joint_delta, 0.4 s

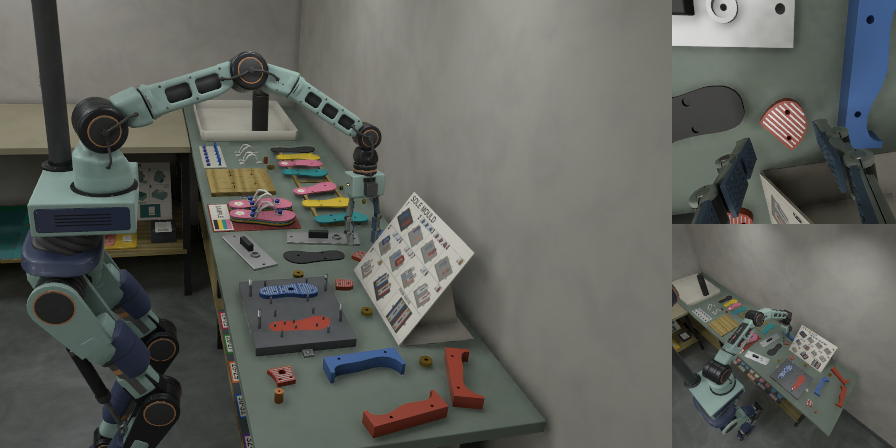R joints -15 67 -20 57 13 57 82, 687 31 803, 2 -13 -99, 99 13 0, 60. Torso joints 351. Base. Camera 169 -1477 1559, 25 87 -41, 97 -24 8

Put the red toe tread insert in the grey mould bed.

R503536505489504474504500 B500500500
